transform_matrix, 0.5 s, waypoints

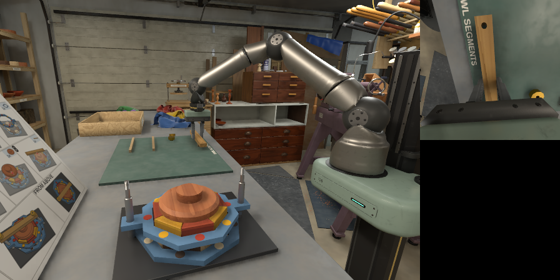R 458 -456 37, 0 0 -100, 100 1 0, 27. Base. Camera 646 517 293, -24 -93 -27, -97 24 1
matrix: -0.014 1.000 0.002 0.458 1.000 0.014 -0.004 -0.456 -0.004 0.002 -1.000 0.037; gripper: 0.027
base: 0.000 0.000 0.000

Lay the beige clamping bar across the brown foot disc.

matrix: 0.042 0.999 0.001 0.463 0.999 -0.042 -0.003 -0.433 -0.003 0.002 -1.000 0.061; gripper: 0.016
